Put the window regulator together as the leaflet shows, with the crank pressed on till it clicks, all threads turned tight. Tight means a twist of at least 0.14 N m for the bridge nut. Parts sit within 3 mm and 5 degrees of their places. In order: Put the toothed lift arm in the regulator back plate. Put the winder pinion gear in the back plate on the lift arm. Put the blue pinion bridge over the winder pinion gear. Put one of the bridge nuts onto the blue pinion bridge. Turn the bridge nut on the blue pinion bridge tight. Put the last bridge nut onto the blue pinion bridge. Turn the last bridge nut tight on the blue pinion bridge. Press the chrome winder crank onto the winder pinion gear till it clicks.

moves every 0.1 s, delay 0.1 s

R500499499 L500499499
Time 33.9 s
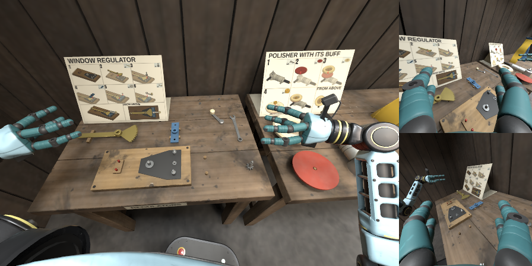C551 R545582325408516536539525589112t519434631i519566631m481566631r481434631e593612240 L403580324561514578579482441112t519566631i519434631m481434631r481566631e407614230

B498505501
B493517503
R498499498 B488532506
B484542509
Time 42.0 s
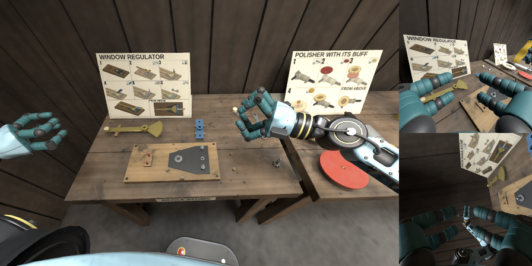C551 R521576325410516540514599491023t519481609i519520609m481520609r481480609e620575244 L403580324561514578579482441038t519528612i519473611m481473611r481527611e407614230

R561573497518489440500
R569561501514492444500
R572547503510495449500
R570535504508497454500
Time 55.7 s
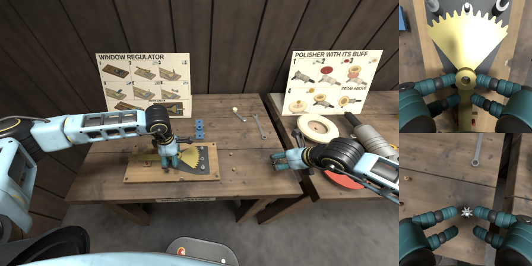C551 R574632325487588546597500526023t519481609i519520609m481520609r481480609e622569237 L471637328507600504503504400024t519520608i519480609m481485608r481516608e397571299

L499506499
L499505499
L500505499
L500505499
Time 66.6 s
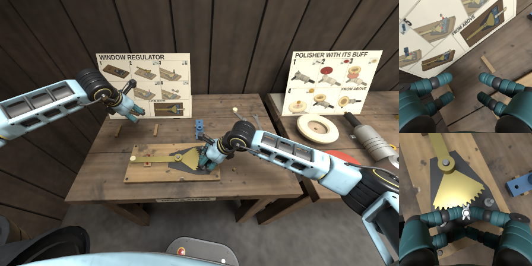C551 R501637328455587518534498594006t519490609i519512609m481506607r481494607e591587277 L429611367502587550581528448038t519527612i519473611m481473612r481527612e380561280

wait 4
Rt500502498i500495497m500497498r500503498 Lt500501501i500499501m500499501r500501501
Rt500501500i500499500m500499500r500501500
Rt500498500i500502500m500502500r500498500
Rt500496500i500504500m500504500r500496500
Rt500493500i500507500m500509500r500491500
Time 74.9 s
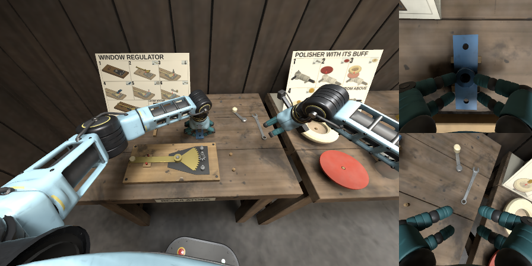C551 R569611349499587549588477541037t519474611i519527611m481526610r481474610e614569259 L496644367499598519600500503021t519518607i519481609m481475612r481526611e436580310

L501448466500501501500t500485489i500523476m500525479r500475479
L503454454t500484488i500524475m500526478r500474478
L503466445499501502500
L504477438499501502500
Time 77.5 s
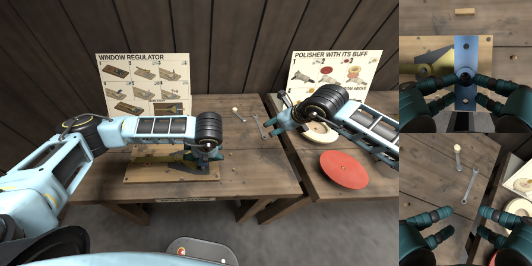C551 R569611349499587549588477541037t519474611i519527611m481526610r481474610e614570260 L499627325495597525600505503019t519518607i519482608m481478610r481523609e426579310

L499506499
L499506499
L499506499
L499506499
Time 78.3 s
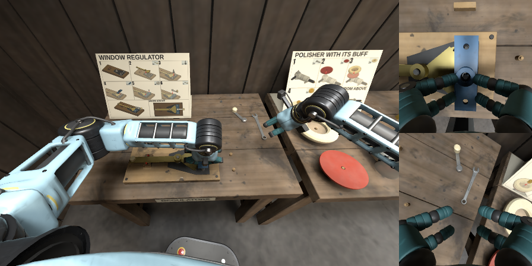C551 R569611349499587549588477541037t519474611i519527611m481526610r481474610e614570260 L499633325494597525600505504019t519518607i519482608m481478610r481523609e426581309

L499506499t500485490i500524473
L499506499
L499506499
L500506499
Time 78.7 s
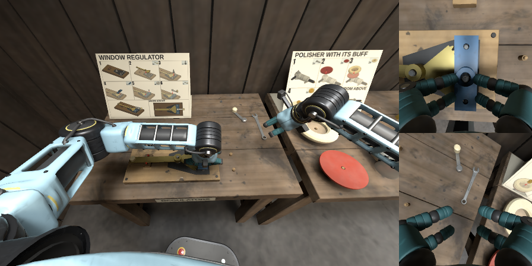C551 R569611349499587549588477541037t519474611i519527611m481526610r481474610e614570260 L499635325494597525600505504019t519518607i519482608m481478610r481523609e426582309

L500506499
L500506499
L499506499
L499505499
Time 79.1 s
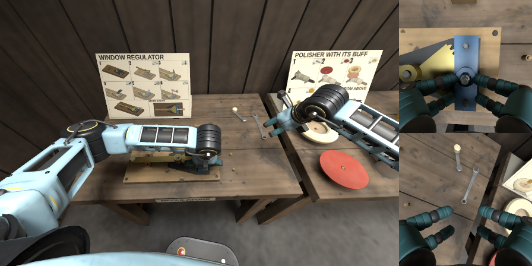C551 R569611349499587549588477541037t519474611i519527611m481526610r481474610e614570260 L499638325494597525600505504019t519518607i519482608m481478610r481523609e426583308

hold
hold
L499499499
hold
hold
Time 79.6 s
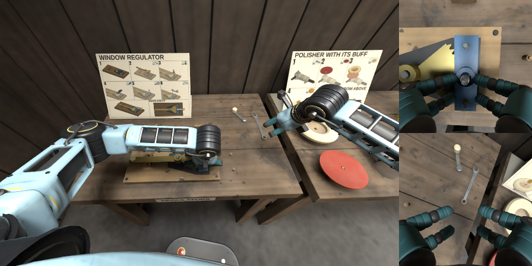C551 R569611349499587549588477541037t519474611i519527611m481526610r481474610e614570260 L499638325495597525600505504019t519518607i519482608m481478610r481523609e426583308

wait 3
L499500499t500491495i500516486m500517489r500483489
Lt500499499i500502499m500502499r500498499
Lt500502500i500498500m500498500r500502500
Lt500504500i500496500m500497500r500503501
Lt500507503i500493502m500495502r500505503
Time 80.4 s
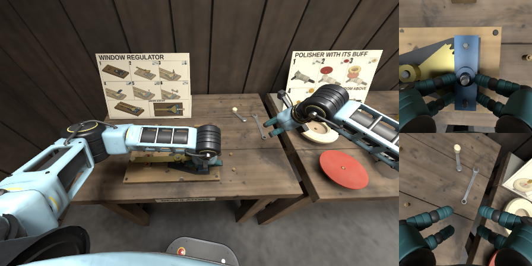C551 R569611349499587549588477541037t519474611i519527611m481526610r481474610e614570260 L499638325494597526600505503024t519519607i519480609m481476611r481525610e426583308

Lt500509505i500491504m500494503r500507506
Li500494504m500495503r500506505
Lt500503502r500501500
Lt500501501r500498498
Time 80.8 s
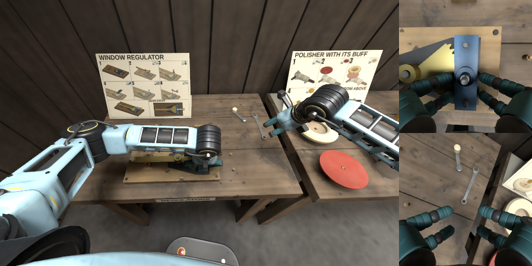C551 R569611349499587549588477541037t519474611i519527611m481526610r481474610e614570260 L499638325494597525600505504040t519528612i519472612m481472612r481530614e426583308

hold
hold
Lm500497502
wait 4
L499495500m500497501
L499485499
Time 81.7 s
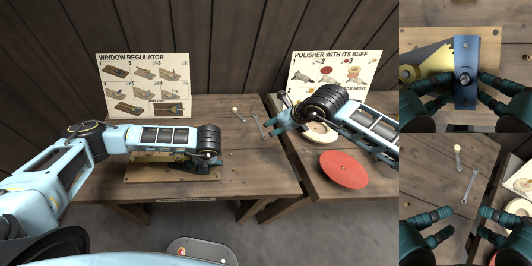C551 R569611349499587549588477541037t519474611i519527611m481526610r481474610e614570260 L499638325494597525600505504040t519528612i519472612m481471613r481528612e426583308

L498473500
L497461501501501499500m500501499
L492454506503501498500
L483451513505502496500
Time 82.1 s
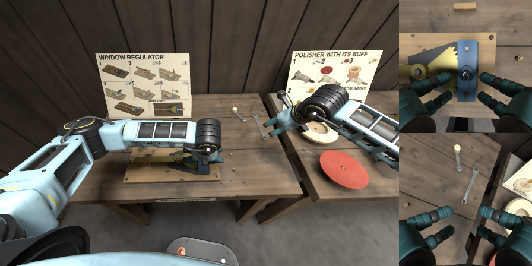C551 R569611349499587549588477541037t519474611i519527611m481526610r481474610e614570260 L499628325495596526600504503040t519528612i519472612m481471613r481528612e424578310

L473453522508503493500m500501499
L465459529510504491500
L459467534510504491500
L455474538510504492500
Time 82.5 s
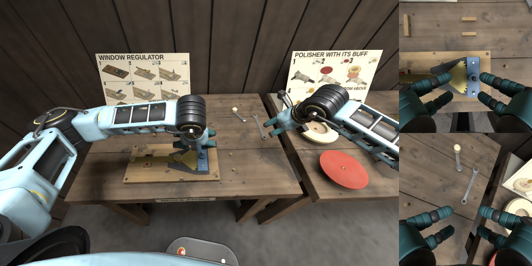C551 R569611349499587549588477541037t519474611i519527611m481526610r481474610e614570260 L491613332503594534600497500040t519528612i519472612m481472612r481528612e414572308

L454481540509503494500
L453486541508503496500
L453491541506503499500
L452495542504502501500
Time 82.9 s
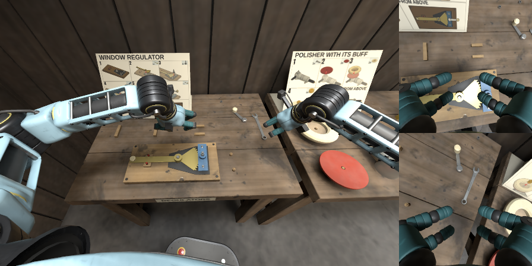C551 R569610349499587549588477541037t519474611i519527611m481526610r481474610e614570260 L476606347513589543599489494040t519528612i519472612m481472612r481528612e397568299

L453500541502502503500
L455505540502502503500
L461510534
L471515525503501501500
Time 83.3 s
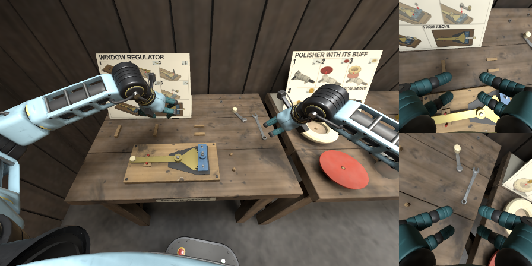C551 R569610349499587549588477541037t519474611i519527611m481526610r481474610e614570260 L460605362512588546599491491040t519528612i519472612m481472612r481528612e390566293

L483515514
L492510506
hold
hold
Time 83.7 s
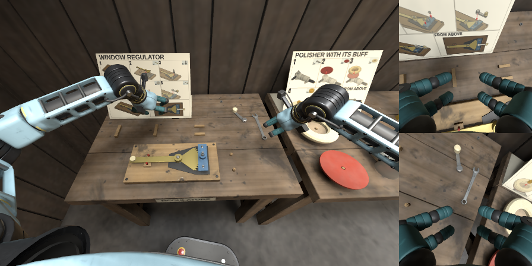C551 R569610349500587549588477541037t519474611i519527611m481526610r481474610e615570260 L452610369512587548599492490040t519528612i519472612m481472612r481528612e388567291

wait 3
L501499499
L502499499
hold
hold
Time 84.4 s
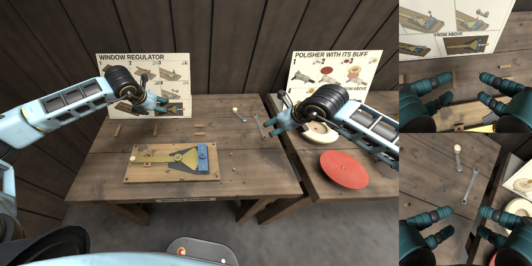C551 R569610349500587549588477541037t519474611i519527611m481526610r481474610e614570260 L452610369512587548599492490040t519528612i519472612m481472612r481528612e388567291

hold
hold
B501498506
B504493517
B508488531
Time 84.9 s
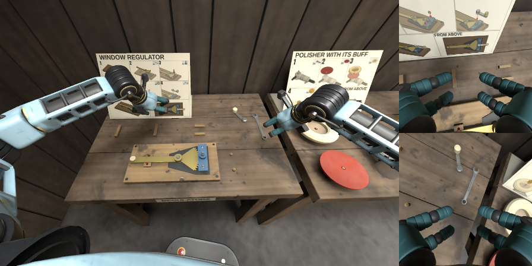C551 R569610349500587549588477541037t519474611i519527611m481526610r481474610e615570260 L452610369512587548599492490040t519528612i519472612m481472612r481528612e389567291

B512483544
B515480555
B517476564
B519474570
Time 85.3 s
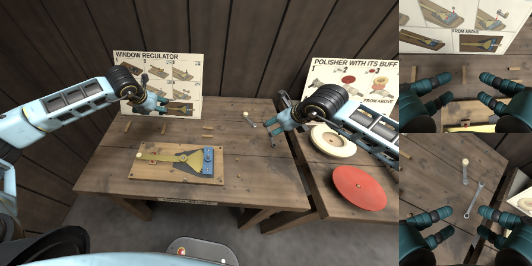C551 R569611350499587549588477541037t519474611i519527611m481526610r481474610e614570261 L452610369512587548599492490040t519528612i519472612m481472612r481528612e389567292

B520473575
B521472576
B520472576
B519474572
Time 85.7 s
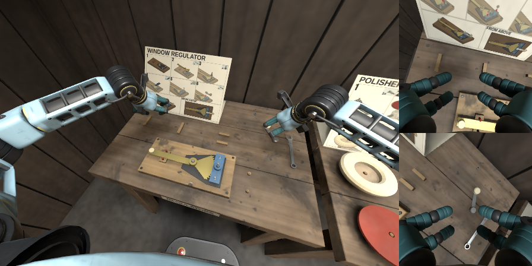C551 R569610350500587549588477541037t519474611i519527611m481526610r481474610e614570260 L452610369512587548599492490040t519528612i519472613m481472612r481528612e388567291

B518476566
B516479557
B512482547
B509487535
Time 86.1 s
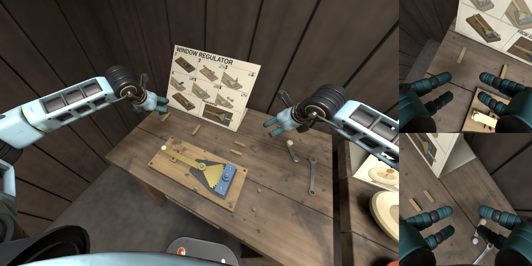C551 R569611349499587549588477541037t519474611i519527611m481526610r481474610e614570262 L452610369512587548599492490040t519528612i519472612m481472612r481528612e388567290

B505492522
hold
hold
hold
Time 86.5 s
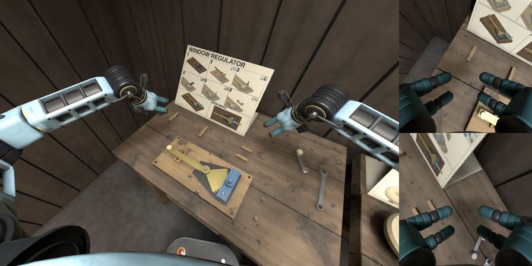C551 R569611349499587549588477541037t519474611i519527611m481526610r481474610e614569260 L452610369512587548599492490040t519528612i519472612m481472612r481528612e388567291

hold
hold
R510502505499507502500t500504499i500497499m500496499r500504499
R521505511499514504500
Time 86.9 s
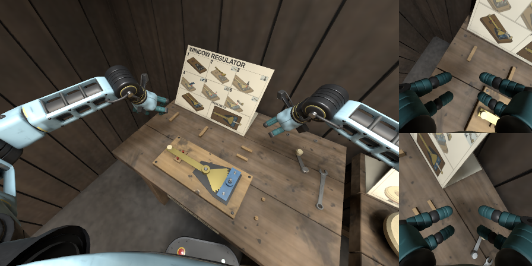C551 R569611349500587549588477541037t519474611i519527611m481526610r481474610e614570260 L452610369512587548599492490040t519528612i519472612m481472612r481528612e388567291

R534509519498524507500
R542512524498531508500t500504499i500497499m500496499r500504499
R546515527499536509500
R546519527500539508500t500502499i500497498m500498499r500502499
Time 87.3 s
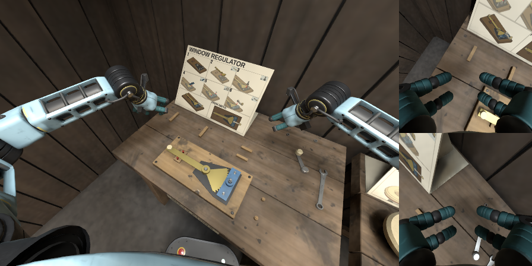C551 R580613355505588546597485519030t519478610i519524610m481522609r481478610e613571262 L452610369512587548599492490040t519528612i519472612m481472612r481528612e388567291

R545524526501540508500t500503499i500494498m500495498r500505498
R543530525501540507500t500501499i500498499m500499499r500501499
R537539521502537506500t500503499i500496498m500496498r500504498
R529546516502532504500t500499501i500500501m500501501r500499501
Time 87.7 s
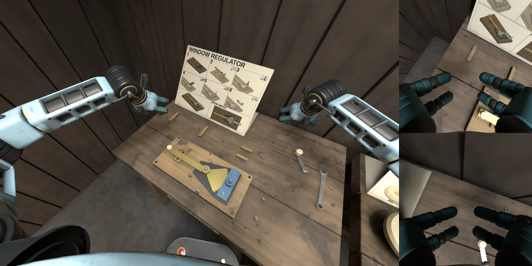C551 R596622365516590540596495472022t519481608i519519608m481518608r481481608e607573269 L452610369512587548599492490040t519528612i519472612m481472612r481528612e388567291

R518543510502521502500
R509534505502512500500
R504519501
R501508499
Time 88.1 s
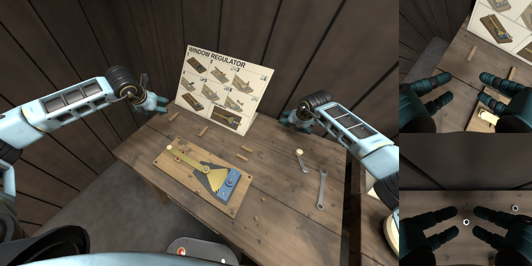C551 R604637370523591535583500445022t519481609i519519609m481519609r481481609e600578274 L452610369512587548599492490040t519528612i519472612m481472612r481528612e388567291

hold
hold
hold
hold
hold
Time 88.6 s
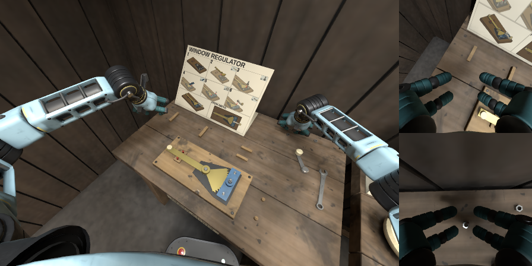C551 R605639370525590536583500444023t519480609i519519609m481519609r481481609e600579274 L452610369512587548599492490040t519528612i519472612m481472612r481528612e388567291

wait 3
R501500499
hold
hold
R500499498
hold
R500500498
R500506499500499500500
R499512498500498500500
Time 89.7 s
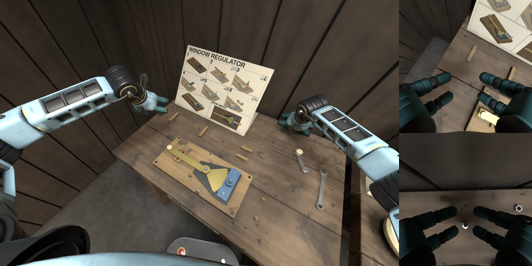C551 R605639370525590536583500444023t519480609i519519609m481519609r481481609e600579274 L452610369512587548599492490040t519528612i519472612m481472612r481528612e388567291

R499515498
R499513498
R500508499
hold
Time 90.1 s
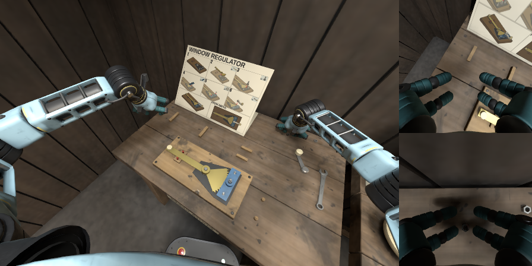C551 R604644370524590536584500445023t519480609i519519609m481519609r481481609e599581274 L452610369512587548599492490040t519528612i519472612m481472612r481528612e388567291

hold
hold
Rt500505500i500495500m500495500r500505500
hold
Rt500505500i500495500m500495500r500505500
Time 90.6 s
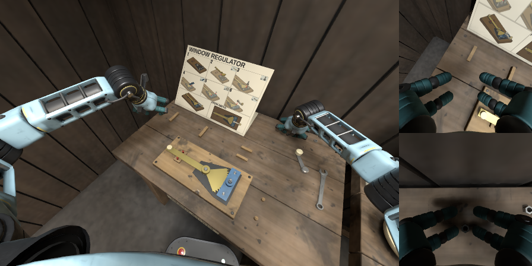C551 R605645370524590536584500445019t519483609i519518609m481517609r481482609e598581274 L452610369512587548599492490040t519528612i519472612m481472612r481528612e388567291

Rt500505500i500495500m500495500r500505500
Rt500505500i500495500m500495500r500505500
Rt500505500i500495500m500495500r500505500
Rt500505500i500495500m500495500r500505500
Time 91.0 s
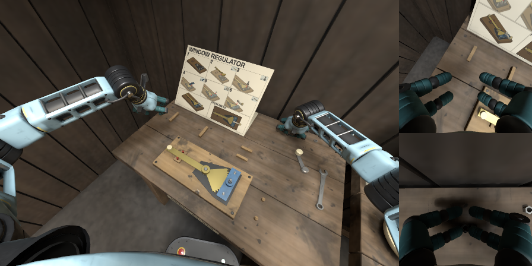C551 R605645370524590536584500445007t519489609i519512609m481512609r481488609e598581274 L452610369512587548599492490040t519528612i519472612m481472612r481528612e388567291

Rt500505500i500495500m500495500r500505500
Rt500505500i500495500m500497500r500503500
Rt500500499i500499499m500498499r500501499
Rt500501498i500498498m500496497r500504497
Rt500500498i500499498m500497497r500503497
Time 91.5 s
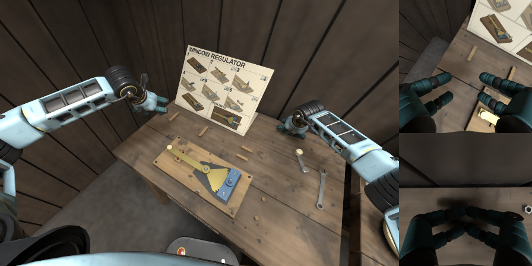C551 R605645370524590536584500445000t519493609i519507609m481509610r481490610e599581275 L452610369512587548599492490040t519528612i519472612m481472612r481528612e388567291

Ri500498498m500496497r500504497
Ri500499499m500497498r500503498
R499498499
R499488498
R496475496500501500500
R487464488500503500500
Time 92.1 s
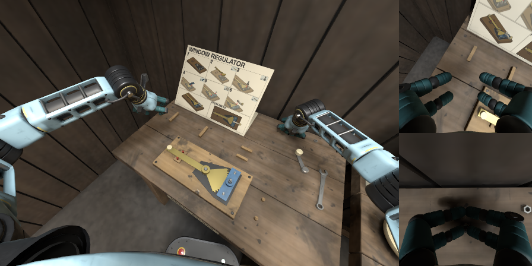C551 R604641369524590536583500445000t519493608i519507608m481510610r481490610e600580274 L452610369512587548599492490040t519528612i519472612m481472612r481528612e388567291

R475459479500504500500
R463463471500505500500
R456469466500506501500
R452477463499507501500
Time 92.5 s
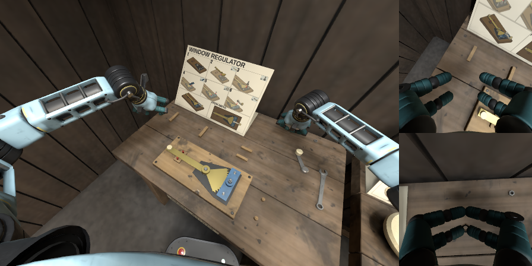C551 R595629362526590536581500441000t519493608i519507608m481510610r481490610e604577270 L452610369512587548599492490040t519528612i519472612m481472612r481528612e388567291

R451482462499506500500
R450487461498506500500
R448490460499506500500
R448493460499506500500
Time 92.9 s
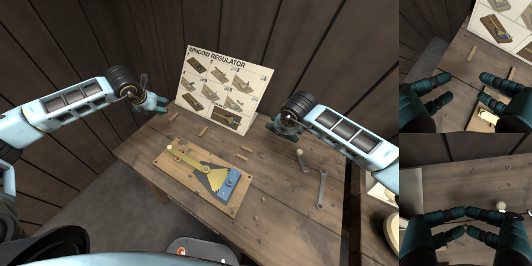C551 R578623349528590534576500435000t519493608i519507608m481510610r481490610e607577268 L452610369512587548599492490040t519528612i519472612m481472612r481528612e388567291

R448495460499506500500
R448497460499506500500e485505514
R447498460499506500500e484497519
R447501460499506500500e482489523
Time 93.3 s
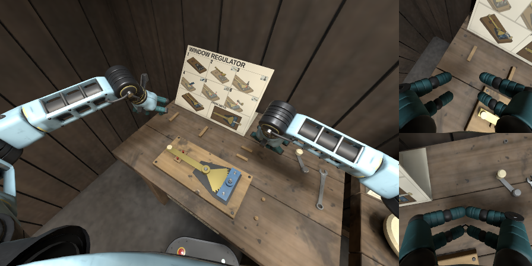C551 R559621335531590532571500430000t519493608i519507608m481510610r481490610e603579271 L452610369512587548599492490040t519528612i519472612m481472612r481528612e388567291

R448503460499506500500e478484527
R450507461499506500500e474483528
R453510463499506500500e471483528
R463514471499505500500e475487522
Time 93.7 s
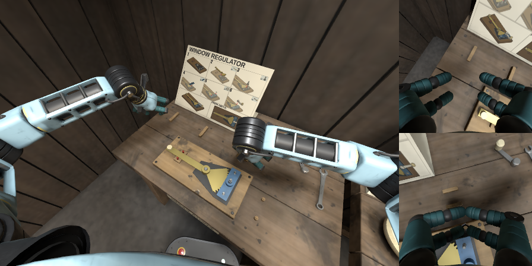C551 R541623322533589530566500425000t519493608i519507608m481510610r481490610e596575279 L452610369512587548599492490040t519528612i519472612m481472612r481528612e389567291

R475515479e480489516
R487511488499502501500e487493509
Re494496504
hold
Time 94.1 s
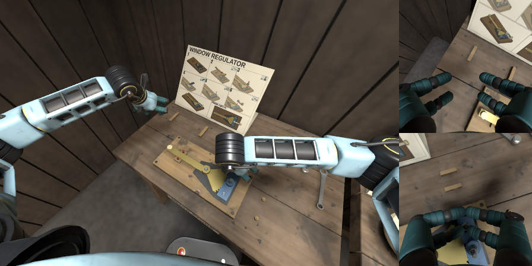C551 R533627315535589528563500423000t519493608i519507608m481510610r481490610e589571286 L452610369512587548599492490040t519528612i519472612m481472612r481528612e389567291

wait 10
R501500499
hold
hold
R502501499499500501500
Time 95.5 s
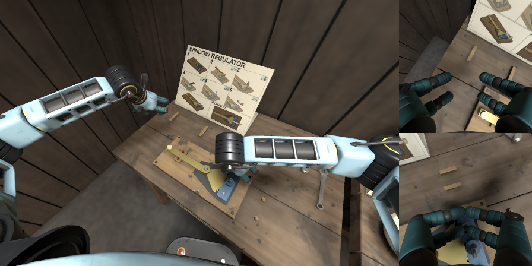C551 R533628315534590528563500422000t519493608i519507608m481510610r481490610e589571286 L452610369512587548599492490040t519528612i519472612m481472612r481528612e389567291

R503502499498500503500
R503503499498500504500
R502505499498499503500
R501506499
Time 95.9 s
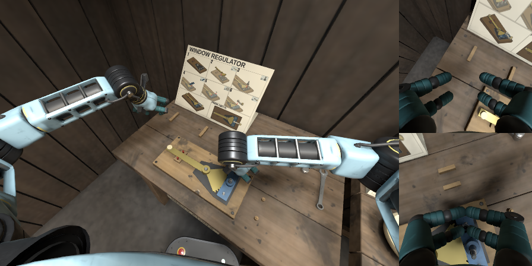C551 R533629315531591526563500422000t519493608i519507608m481510610r481490610e590571285 L452610369512587548599492490040t519528612i519472612m481472612r481528612e389567291

R501506499
R501506499
R501507499
R500507499
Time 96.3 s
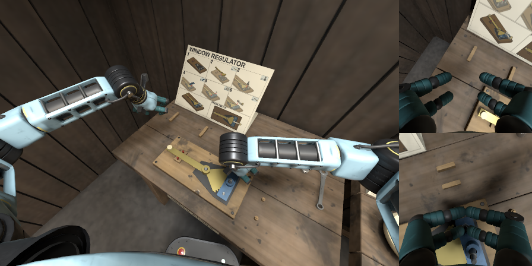C551 R533631315531592525564500423000t519493608i519507608m481510610r481490610e591572284 L452610369512587548599492490040t519528612i519472612m481472612r481528612e389567291

R501506499
R501500499
hold
hold
hold
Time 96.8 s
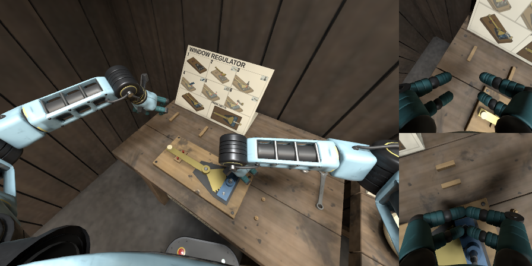C551 R533632315531592525564500423000t519493608i519507608m481509609r481490609e591572284 L452610369512587548599492490040t519528612i519472612m481472612r481528612e389567291

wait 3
Rt500499500i500501500m500499499r500502499
Rt500495500i500505500m500503499r500498499
Rt500491501i500509501m500507500r500494500
Rt500491501i500509501m500507500r500493500
hold
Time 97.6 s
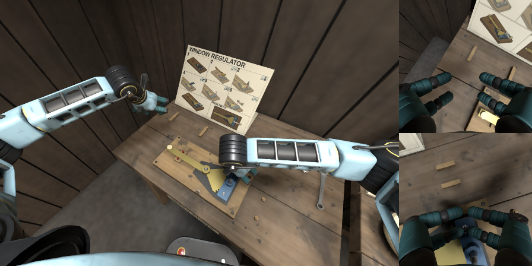C551 R533632315531592525564500423012t519486609i519514609m481514609r481486609e590572284 L452610369512587548599492490040t519528612i519472612m481472612r481528612e389567291

R500499499m500503500
hold
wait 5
R501497499
R501494499
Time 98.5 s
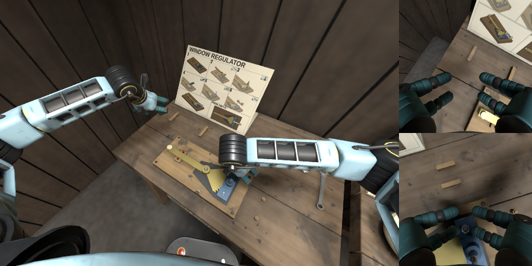C551 R533632315531592525564500423018t519483609i519517609m481517609r481483609e590572284 L452610369512587548599492490040t519528612i519472612m481472612r481528612e389567291

R501491499
R501491499
R500493499
hold
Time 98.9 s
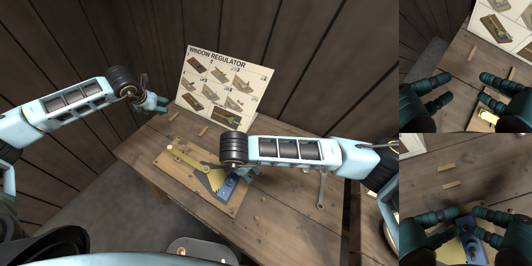C551 R533629315531592525564500423018t519483609i519517609m481517609r481483609e591571284 L452610369512587548599492490040t519528612i519472612m481472612r481528612e389567291

hold
hold
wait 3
R501499499497494500500t500505500i500495500m500495500r500505500
R500498499493487500500
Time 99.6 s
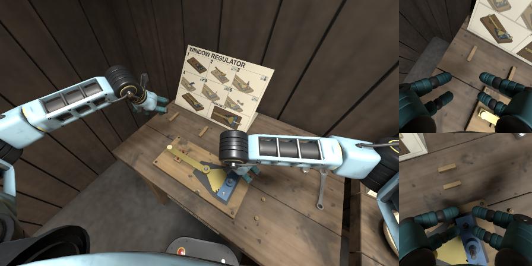C551 R533629315531592525564500423018t519483609i519517609m481517609r481483609e591571284 L452610369512587548599492490040t519528612i519472612m481472612r481528612e389567291

R498498499489477500500t500505500i500495500m500495500r500505500
R497498500486470501500t500502499i500497499m500497499r500503499
R496499500485466502500i500499500m500499500r500501500
R495499500485463502500m500499500
